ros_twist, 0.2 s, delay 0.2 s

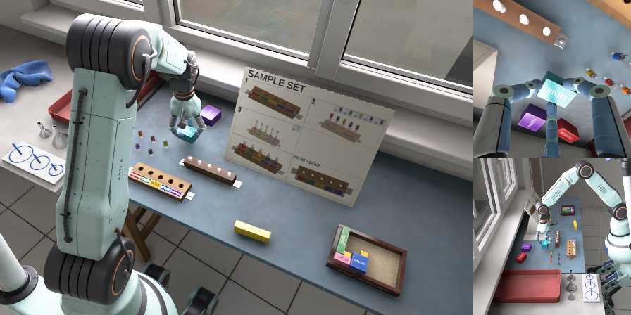R 463 101 70, 0 0 -100, 10 99 -1, 41, tips 0 -26 146, 25 14 146, -27 15 146. Base. Camera -130 -317 830, 57 24 -78, 41 -91 2

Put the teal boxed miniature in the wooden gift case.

twist: {linear: {x: -0.053, y: -0.199, z: 0.060}, angular: {x: 0.03, y: 0.02, z: -0.50}}
gripper: {position: 0.026}
thumb: {thumb_x: 0.000, thumb_y: 0.000, thumb_z: 0.000}
index: {index_x: 0.000, index_y: 0.000, index_z: 0.000}
middle: {middle_x: 0.000, middle_y: 0.000, middle_z: 0.000}
cmd_vel: {linear: {x: 0.000, y: 0.000}, angular: {z: 0.00}}
